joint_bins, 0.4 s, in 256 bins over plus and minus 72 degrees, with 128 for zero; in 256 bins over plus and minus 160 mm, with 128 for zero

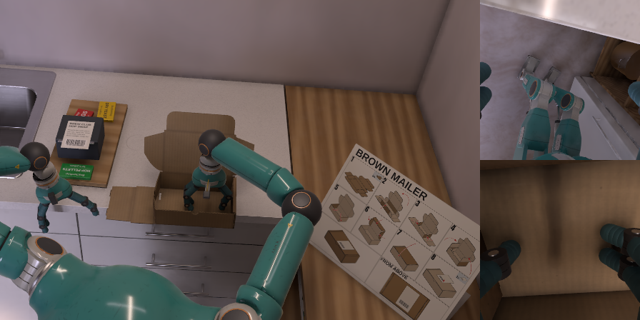R joints 127 39 -83 82 105 -87 -38, 525 8 929, 0 1 -100, -32 95 1, 69, tips 0 -44 146, 12 42 147, -12 43 147. L joints 83 126 -59 137 -60 61 -28, 337 329 916, 9 -25 -96, 51 -82 26, 121, tips 0 70 145, 12 -67 147, -12 -69 146. Torso joints 384. Base. Camera -598 -361 2246, 70 18 -69, 33 -94 9

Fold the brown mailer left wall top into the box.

128 128 128 128 128 128 128 151 128 127 128 128 128 128 128 128 128 122 116 129 132 114 120 144 198 128 123 128 128 140 128 128 141 128 128 128 128 128
